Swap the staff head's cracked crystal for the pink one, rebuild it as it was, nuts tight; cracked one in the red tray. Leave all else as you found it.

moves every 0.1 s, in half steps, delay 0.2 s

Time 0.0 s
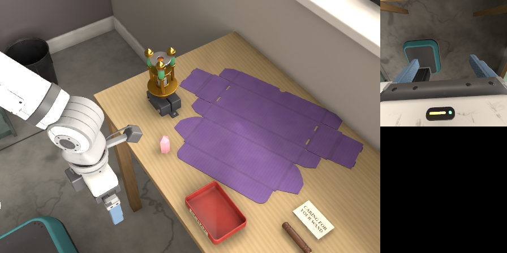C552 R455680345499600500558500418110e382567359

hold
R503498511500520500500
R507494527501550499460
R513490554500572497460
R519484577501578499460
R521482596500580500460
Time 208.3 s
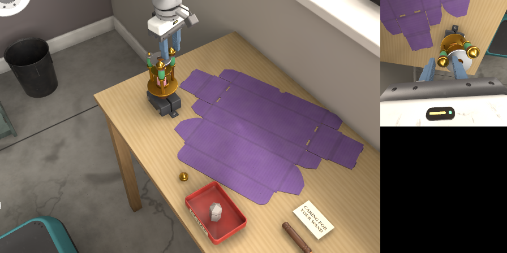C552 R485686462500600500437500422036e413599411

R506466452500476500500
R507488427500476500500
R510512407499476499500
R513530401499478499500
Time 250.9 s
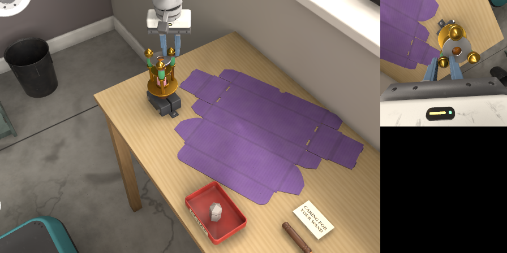C552 R486688462500600500400500502024e414600411

R499500499500516500500
R499500499500526500500
R499500499500530500500
R499500499500526500500
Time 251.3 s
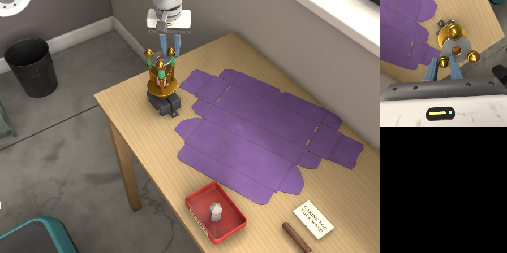C552 R485688462500600500400500508024e413600411

hold
hold
hold
R499500499500504500515
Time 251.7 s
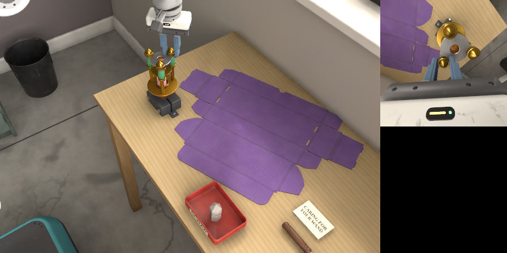C552 R485688462500600500402500520024e413600411

R499500499500504500512
hold
hold
R500498500
hold
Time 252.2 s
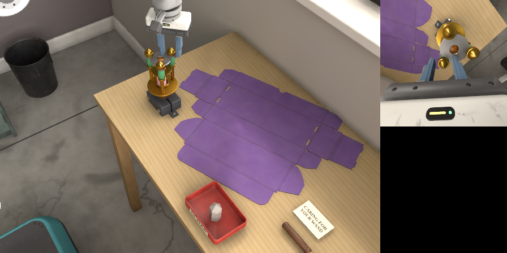C552 R485688462500600500402500521036e413600411

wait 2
R500482500500458500500
R500466500500416500500
R497454497500396500500
R492454494500396500540
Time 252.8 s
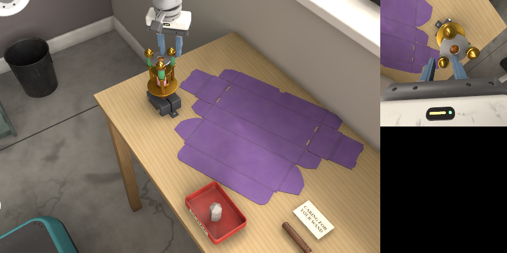C552 R485687462500600500401500512036e413600411

R476454484499396499540
R458452471499394499540
R438448457500394500537
R427446448500394500500
